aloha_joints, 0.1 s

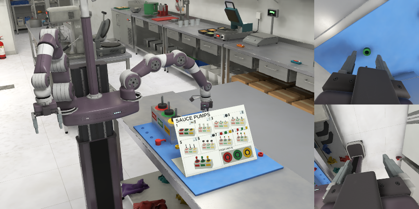R joints 22 2 15 110 0 53 -23, 359 -311 345, 0 0 -100, 0 -100 0, 94. L joints 88 60 17 68 0 35 -37, 72 677 66, 0 1 -100, 78 -62 -1, 59. Torso joints 884. Base. Camera 1901 -415 1023, -86 36 -37, 40 92 -4
[1.545, 1.039, 0.292, 1.186, -0.005, 0.618, -0.641, 0.63, 0.392, 0.041, 0.263, 1.915, 0.000, 0.923, -0.393, 1.00, 0.884, 0.000, 0.000, 0.000]

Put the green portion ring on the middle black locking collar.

[1.545, 1.049, 0.293, 1.180, -0.005, 0.611, -0.643, 0.63, 0.392, 0.041, 0.263, 1.916, 0.000, 0.923, -0.392, 1.00, 0.884, 0.000, 0.000, 0.000]
